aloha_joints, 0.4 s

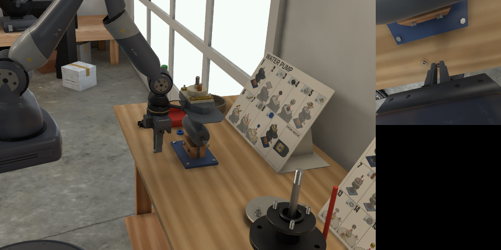R joints 21 48 98 0 35 -11, 446 -145 43, -2 0 -100, -16 -99 0, 9. Torso joints 501. Base. Camera -101 -1210 700, 47 77 -43, 86 -51 4
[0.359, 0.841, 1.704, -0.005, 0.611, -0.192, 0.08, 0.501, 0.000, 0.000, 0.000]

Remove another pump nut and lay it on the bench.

[0.356, 0.914, 1.689, -0.010, 0.547, -0.128, 0.00, 0.501, 0.000, 0.000, 0.000]
